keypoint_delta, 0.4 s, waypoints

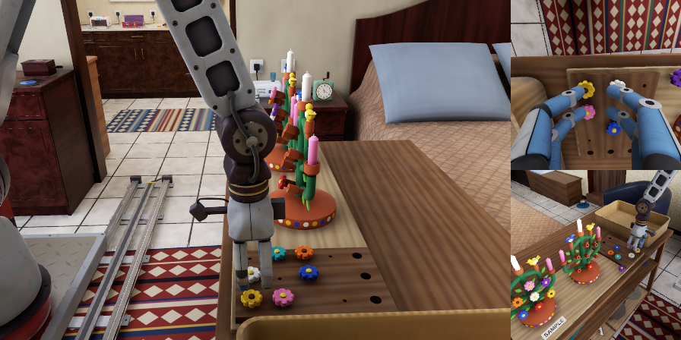R -5 434 531, 4 100 3, -4 -3 100, 31, tips 18 -23 147, 18 24 147, -18 23 147, -18 -24 146. Base. Camera 512, 0 42 91, 100 1 0

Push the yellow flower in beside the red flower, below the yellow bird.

R501516486487498494488501494i500499499m500500500r500500500 B500500500
